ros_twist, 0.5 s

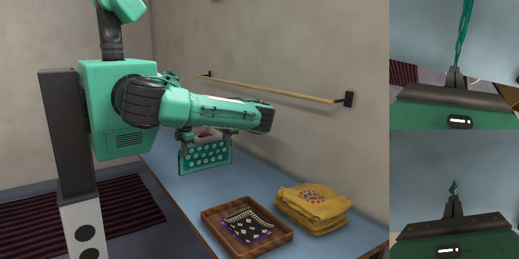R 592 120 154, -1 11 -99, -1 -99 -11, 2. L 350 121 155, -1 12 -99, -1 -99 -12, 2. Base. Camera -109 -902 637, 43 85 -31, 89 -46 -3

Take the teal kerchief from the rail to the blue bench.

right_twist: {linear: {x: -0.002, y: -0.040, z: -0.058}, angular: {x: 0.27, y: 0.01, z: 0.00}}
right_gripper: {position: 0.000}
left_twist: {linear: {x: -0.001, y: -0.040, z: -0.057}, angular: {x: 0.26, y: -0.01, z: 0.00}}
left_gripper: {position: 0.003}
cmd_vel: {linear: {x: 0.000, y: 0.000}, angular: {z: 0.000}}
